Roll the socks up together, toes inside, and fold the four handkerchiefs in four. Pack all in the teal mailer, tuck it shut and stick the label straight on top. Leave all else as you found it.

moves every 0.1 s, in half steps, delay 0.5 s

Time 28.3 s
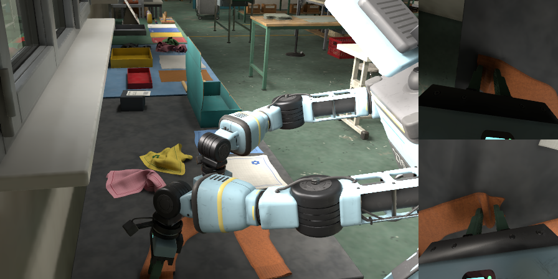C523 R506678521500600500576501565022e565614570 L470677450476597496482500598021e555611427

R499508502500500500496 L501510498499500498496
hold
R499508502501502498497 L501510498500500500497
hold
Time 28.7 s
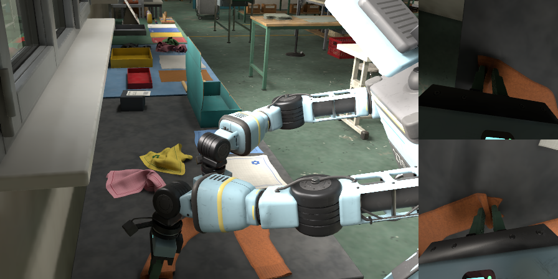C523 R506678521500600500576500565013e565614569 L470677450475597496482500598013e555611427

hold
L501510498
hold
L501510498499500498490
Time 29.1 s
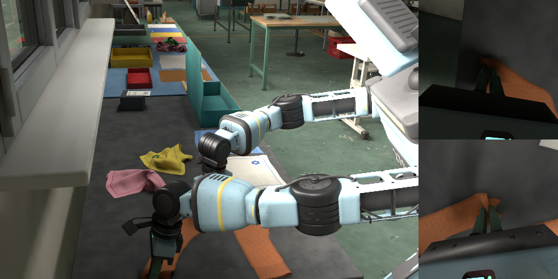C523 R506678521499600499576501565004e565614570 L470677451476597496482500598004e555611428

hold
hold
hold
hold
hold
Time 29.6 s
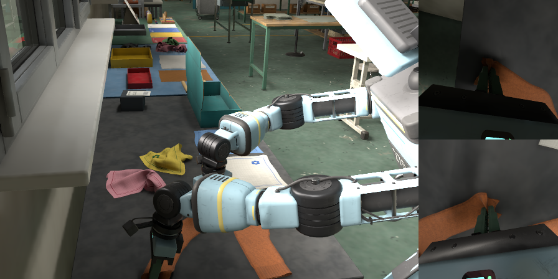C523 R506678521500600500576501565004e565614570 L470677451476597496482500598004e555611427

hold
hold
hold
hold
hold
hold
hold
L501512498
hold
L501510498
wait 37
R501492502502498501500 L501496498500498500500
R503476503502496501500 L502480499501496498500
R501464502 L502466499501496498500
R503460503501496498500 L506458502501496498500
R507450504501494498500 L512450501501494498500
R512442508500494500500 L520442504501494496500
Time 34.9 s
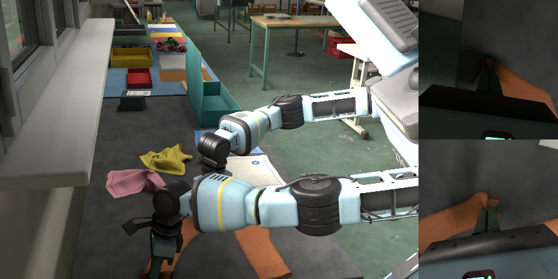C523 R506678521500600500576500565004e565613570 L470677451476597496482500598004e555610427

R518440511500494500500 L527440508501494496500
R523444515501494498500e504466530 L533446510501494496500
R528450519501494498500 L540452512501492496500
R530456519500494500500 L546456513501492496500
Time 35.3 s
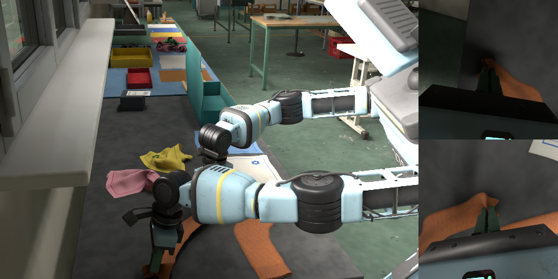C523 R507670522500600500574500567004e565611571 L471669451477597496479500598004e554607425

R528468519500494500500 L542468514
R523480515 L534480512501496496500
R521484514501498498500 L531486509
R521484514501496498500 L531484509499496498500
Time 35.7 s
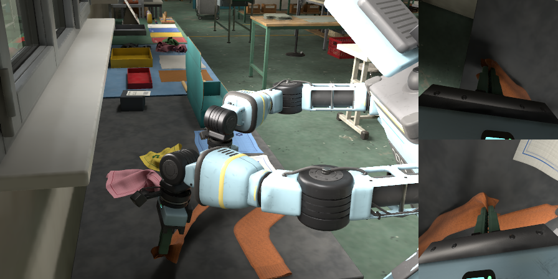C523 R511658525500600501571500571004e565604577 L478657453480598495475499597004e555600417

R523486515 L535486510499496498500
R525488516500496500500 L538488511501496498500
R526488518 L538490511501496498500
R526488518501496498500 L538490511501496498500
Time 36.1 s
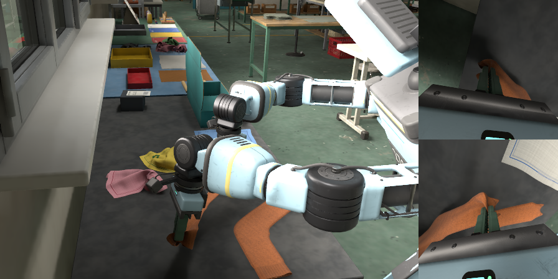C523 R517651528499600500568500573004e567601585 L486651455482598495471499596004e556596411

R528490519 L542492514501496498500
R528494519500498500500 L544494513501496496500
R530494519500496500500 L544494513
R532494520 L544494515501498498500
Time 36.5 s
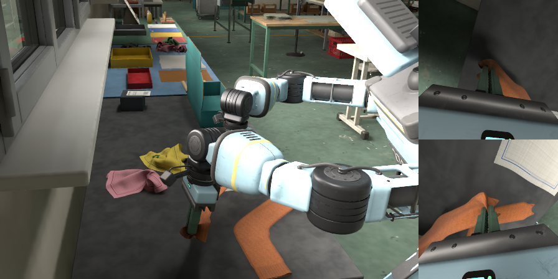C523 R523648532499600500566500575004e570600592 L495647458483598495468500595004e558594406

R531496522501496498500 L547496516501496498500
R533498522 L550498515501496498500
R535498523500496500500e520494531 L552500515501496498500
R533498522 L548500514
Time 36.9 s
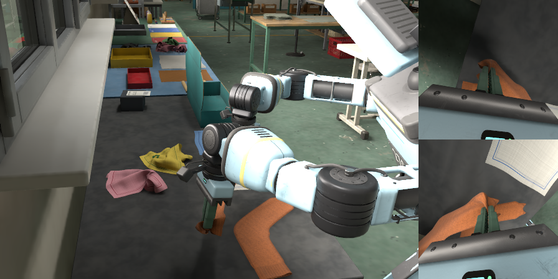C523 R529646536500600500564500577004e573599598 L504646461485599495466500594004e559593402

R521500514 L529500508499498498500
R507500504501500498500 L510502503
L500502500
R498500499
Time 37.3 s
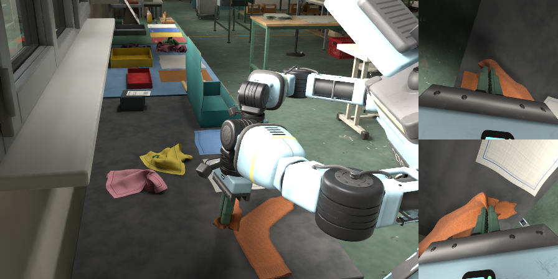C523 R536645541500600501562500578004e577599604 L515645464486599495463499593004e560593400

hold
hold
hold
hold
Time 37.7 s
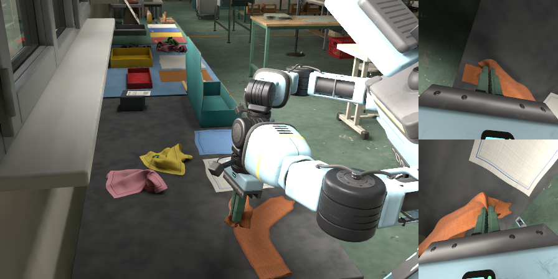C523 R539645542500600501562499579004e578599607 L519645465487599494462500593004e560593400

hold
hold
hold
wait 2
R494502498 L496502505
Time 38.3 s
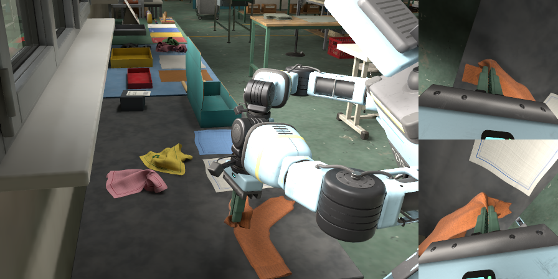C523 R539645542500600501562499579004e578599607 L519645465487599494463500593004e560593400

R489506495 L493502510
R488508492 L492502512
R488506492 L494502513
R487504494 L492504512
R487504494 L492504512
R488506492 L492502512
R490508493 L493504510
R493514496 L496512507
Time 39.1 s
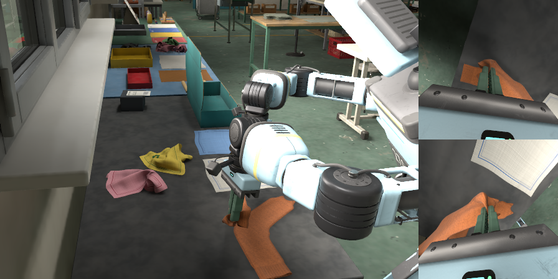C523 R537646541500600501562499579004e577599605 L518646467487599494462500593004e559593402

R498520499 L499518504
R500522500 L500522500
R502522501 L502522499
R511516497 L513516498
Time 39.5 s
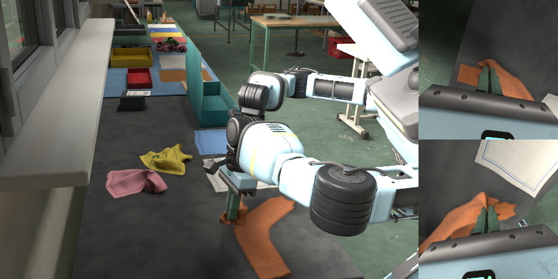C523 R534647540500600501562499579004e576600602 L516646470487599494463501593004e558594405

R523506494 L523506494
R529502492 L528502491
R529504492 L529504492e508494479
R529508494 L529508494
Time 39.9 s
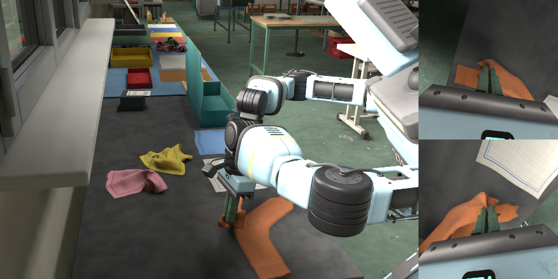C523 R533651540500600501562499579004e576603602 L516650471487599494462500593004e558596405

R527510493 L527510493
R527512493 L527512493
R527512493e504500507 L527510493
R524514495 L525514493
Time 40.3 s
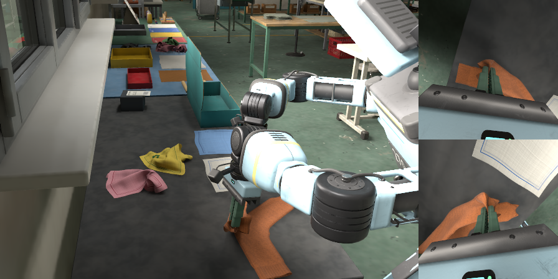C523 R537653538500600501562499579004e576603603 L520652470487599494462500593004e559596403

R523516494 L524518495
R523518494 L522518496
R523516494 L521518494
R513510498 L514510496
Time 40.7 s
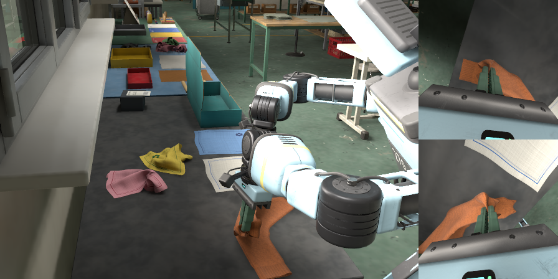C523 R544655537500600501562499579004e577605605 L526654468487599494463500593004e560596399

R504504499
hold
hold
hold
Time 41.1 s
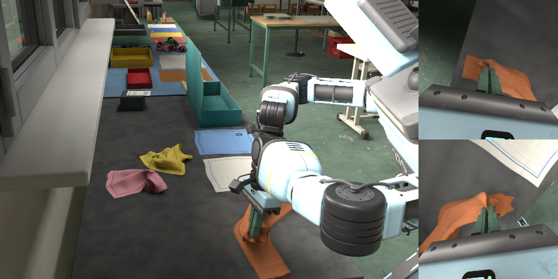C523 R549658536500600501562499579004e578606606 L531657467487599494463500593004e561598397

hold
hold
hold
hold
hold
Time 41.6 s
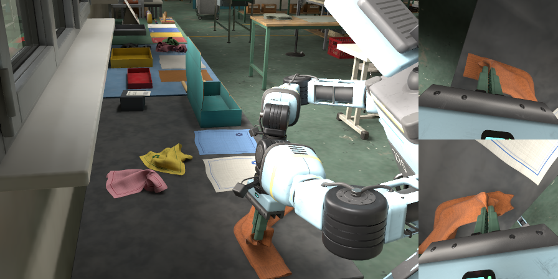C523 R551660535500600501562499579004e578607606 L533659467487599494462500593004e561599396

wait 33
R511508497 L511508497
R523516494 L523516494
R529518494 L528518491
R527518493 L527518493
R523520494 L524520495
R520520495 L520520495
R518518497 L516518496
R515518498 L516520496
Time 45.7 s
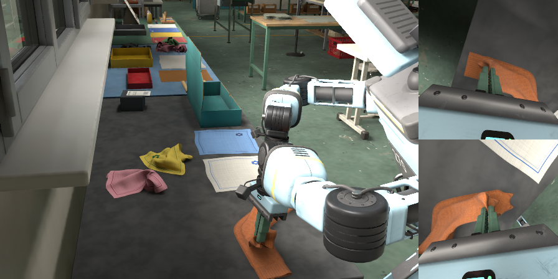C523 R554662535500600501562499579004e579608606 L536661466487599494463501593004e562600394

R509520498 L509520498
R501520498 L500518500
R498518499 L498518501
R498518501 L498518499
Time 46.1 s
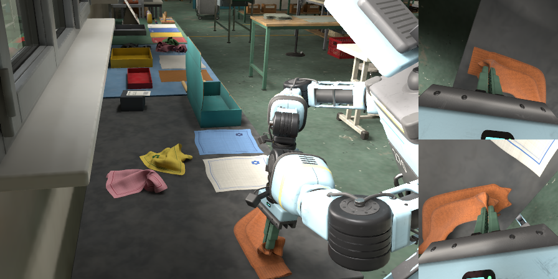C523 R559666533500600501562499579004e579611606 L541665465487599494463500593004e563603393

R495518503 L496518501502500501500
R493518502 L491520502
R491520502 L491520502
R491520502 L493518502
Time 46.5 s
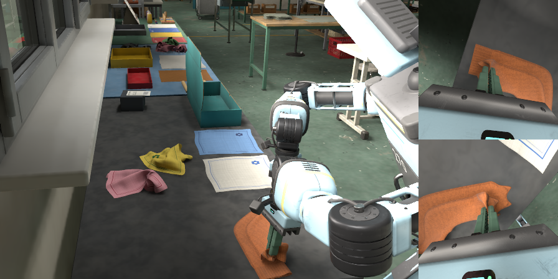C523 R560670533500600501562499578004e580613606 L542668464487599494462501593004e564604393

R495512503 L495512503
Re499494502 L498504501
hold
hold
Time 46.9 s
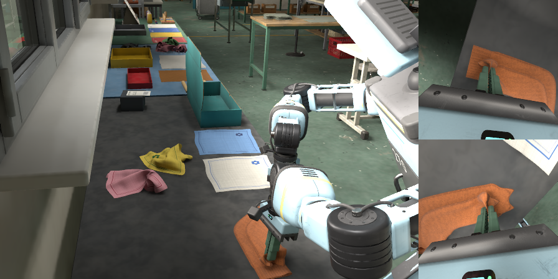C523 R559674534500600501562499578004e580615606 L541673464487599495463500593004e564607393

hold
R501500502500500500506 L501500496500500500510
R505500506500500500514 L500500492500500500514
R506502508 L501500490e502490494
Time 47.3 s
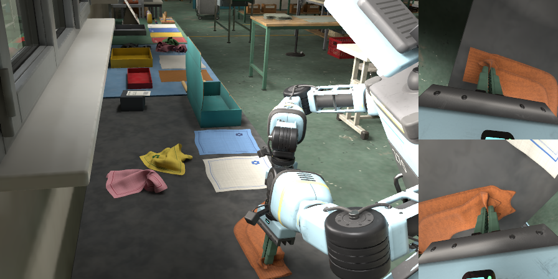C523 R558676534500600501562499579004e580616606 L540675465487599495462500593004e563608394

R506502508500500500509 L503500490500500500509e502490494
R506500508 L503500490e504498493
R507500506500500500509 L501500490500500500509
R507502506 L501500490
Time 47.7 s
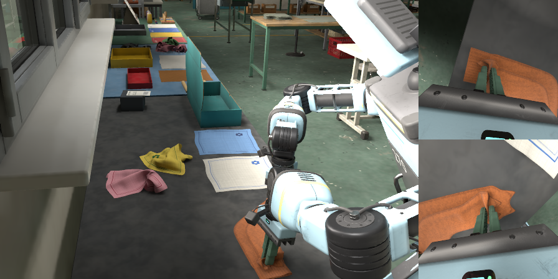C523 R558676534500600501562499578018e581615607 L540675464487599495463500593018e564608393

R506502508500500500509 L502500492500500500509
R506502508 L502500492
R506498508 L501496490
R505486506 L500482492
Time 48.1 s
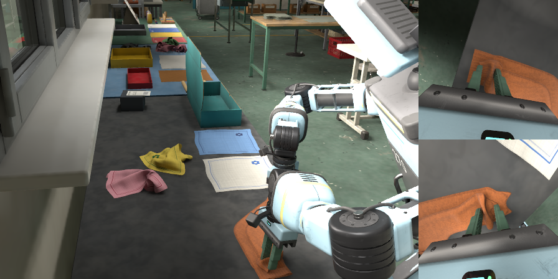C523 R559676536500600501562499579034e582615608 L540675462487599495463500593033e564607391

R501472502 L501464496
R501468502 L501456498
R501466502 L502452501
R499464502 L505442510498504499500
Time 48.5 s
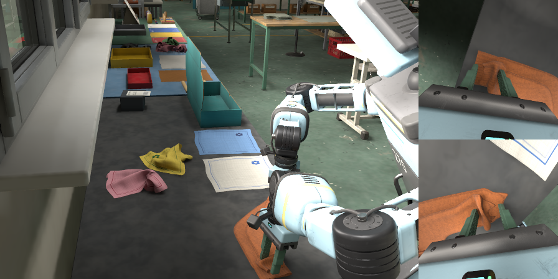C523 R561677538500600501562499579045e583615610 L541675460487599495463500593045e566607389

R499464502500502500500 L510432517500508500500
R499464502500504500500 L512428522500510500500
R500462500500504500500 L514428525500510500500
R499462502500504500500e498474501 L514428525501510498500e492458519
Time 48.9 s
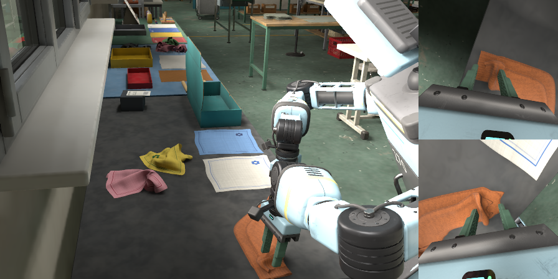C523 R561671538500600501562499579045e583613611 L541667459487599495463499593045e566604388

R499464502500504500500 L512432522501510498500
R500478500 L507458512
L503488503
R500500500 L500500500500500500500
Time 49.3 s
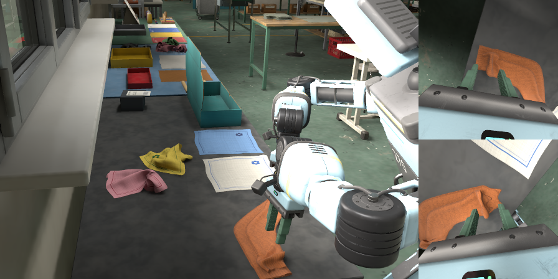C523 R561662539500600501564499577045e583609611 L544651464486599496469500595045e564595390

hold
R500506500 L500500500500500500515
R499532498498498501500
R497560495498494501500 L500500500500500500526
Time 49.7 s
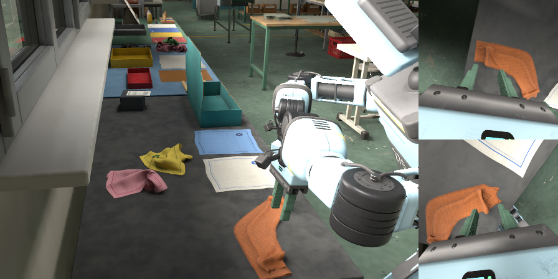C523 R561657539500600501565500576045e583605612 L546641467487599497473500596045e564590392

R498574493497492503500
R498572493497494503500
R499556496498496501500
R500536500
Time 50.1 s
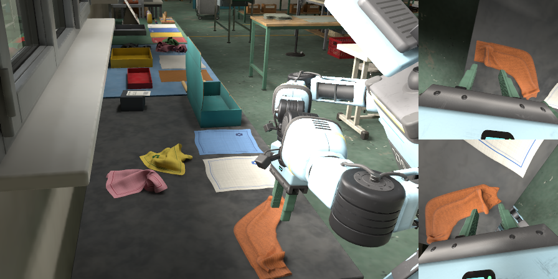C523 R561658539500600501565500576045e583605612 L546641467487599497474500596056e564590393

R500516500
hold
hold
R500502500
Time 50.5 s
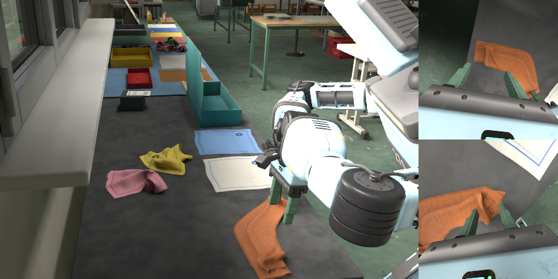C523 R561673538499600498561502579045e584613611 L545641467487599497474500596074e564590393

R500504500
R500506500
R500506500
R500506500
R500508500
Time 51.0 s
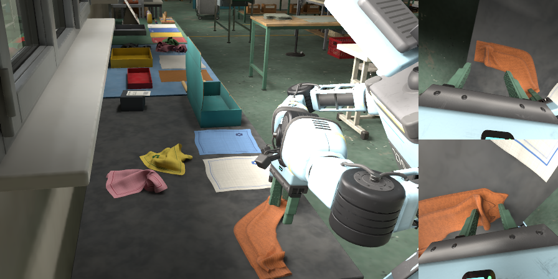C523 R561677537498600498561503579045e585616611 L546641467487599497474500596074e564590393

R500508500
hold
R500506500500500500495
hold
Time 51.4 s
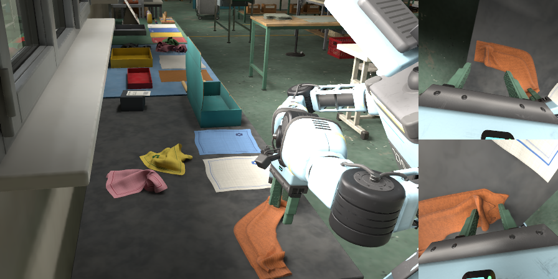C523 R561678537498600498561503579045e585617611 L546641467487599497474500596074e564590393

hold
hold
R500508500500500500496
R500506500
R502506501501500498494
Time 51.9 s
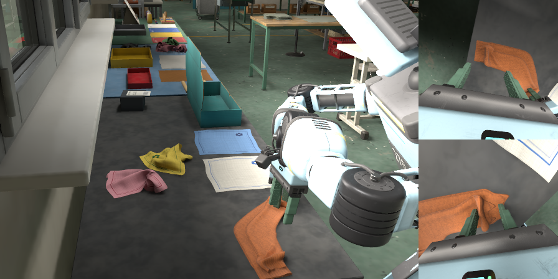C523 R561678537498600498561503579041e585617611 L546641467487599497474500596074e564590393

hold
R499506502500500500496
hold
R501508502500500500494
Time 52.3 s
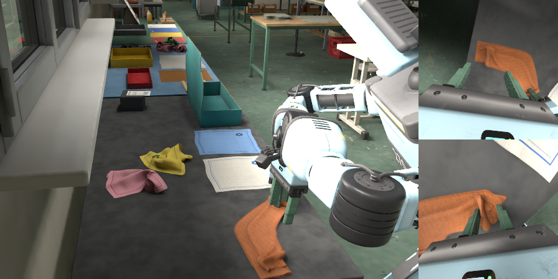C523 R560678537498600498561503579036e585617611 L546641467487599497474500596074e564590393

hold
R501506502501500498496
hold
R500506500501500498494
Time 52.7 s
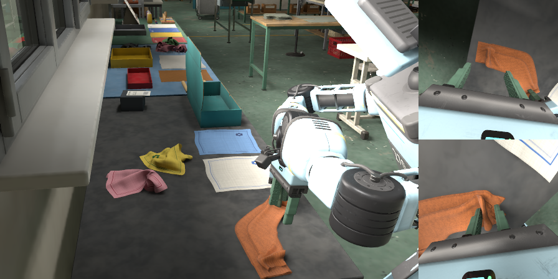C523 R560678537498600498561503579027e585617611 L546641467487599497474500596074e564590393

hold
R501508502500500500496
hold
R501506502502502499496
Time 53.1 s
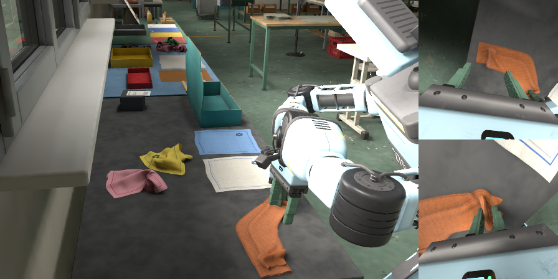C523 R561678537498600497561503579019e585617611 L546641467487599497474500596074e564590393

hold
hold
hold
hold
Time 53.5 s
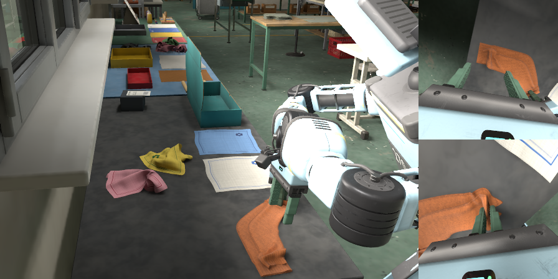C523 R560678537497600497561504580010e585617611 L546641467487599497474500596074e564590393

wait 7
R501508502
hold
hold
hold
R501506502
hold
hold
hold
R499508502
hold
hold
R501506502
hold
hold
hold
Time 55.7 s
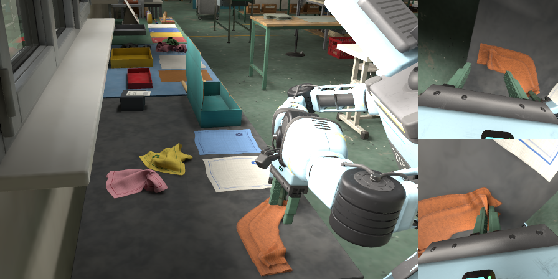C523 R561678537498600498561503579006e585617611 L546641467487599497474500596074e564590393

R499508502
hold
hold
R501506502
hold
hold
hold
R499508502
hold
hold
R501506502
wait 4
R499508502
hold
hold
hold
R501506502
hold
hold
hold
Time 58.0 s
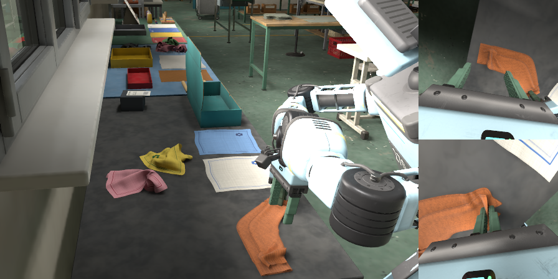C523 R561678537498600498561503579006e585617611 L546641467487599497474500596074e564590393

hold
hold
R500508500
hold
R501506502
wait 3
L498500501
L494500507504502501500
L490500514507504504500
L483500524512508508500e501500496
L473498534516514511500e501496498
L467492542521516514500e501498498
L460486551526520518500e502496499
L455482556529524523500e504500495
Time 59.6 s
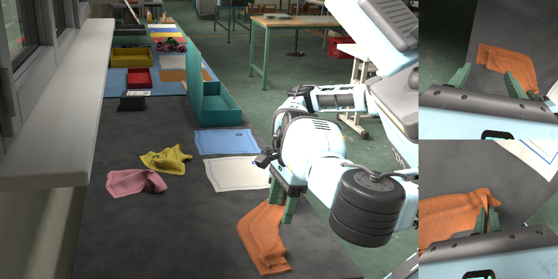C523 R561678537498600498561503579006e585617611 L545641468486599499475498597074e564590393

L451472561530528527500e503498497
L450468565530530532500e502504494
L449454566532534539500e504500495
L454446566531536542500e504502493
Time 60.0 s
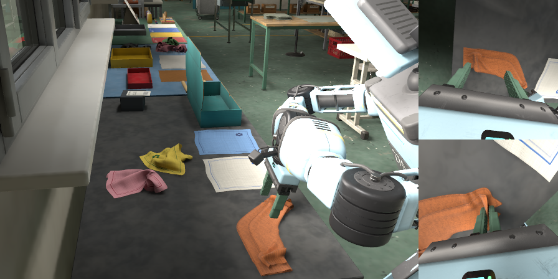C523 R561678537498600498561503579006e585617611 L539640476478596514485483597074e564590392

L457434562530536546500e504500495
L464434558530538548500e502508492
L472426554527538552500e502506492
L482422547524538553500e504500493
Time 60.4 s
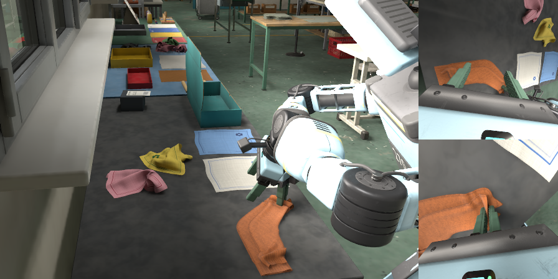C523 R561678537498600498561503579006e585617611 L528634489464584540512462591074e564589392

L490420541524536555500e504500495
L499430533520532552500e501506496
L507436527519530549500e501506498
L513438520516528546500
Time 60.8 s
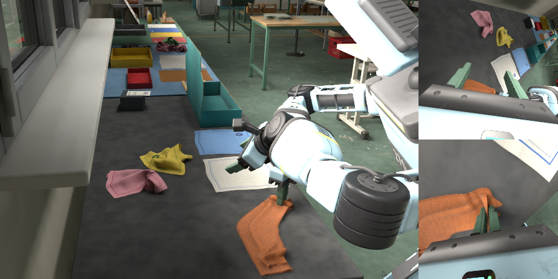C523 R561678537498600498561503579006e585617611 L519618504454554570555456570074e565590391

L516448515513524541500
L518460511512522537500
L519466508511518532500
L515474504509514526500
